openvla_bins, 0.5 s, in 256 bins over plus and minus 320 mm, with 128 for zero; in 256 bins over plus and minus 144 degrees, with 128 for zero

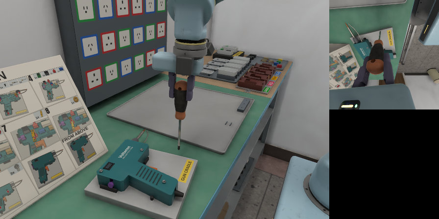R 50 -34 531, -2 89 46, 93 18 -31, 28. Base. Camera 414, 1 -89 -46

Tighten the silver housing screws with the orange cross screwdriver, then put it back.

115 136 86 128 135 131 0 128 128 128
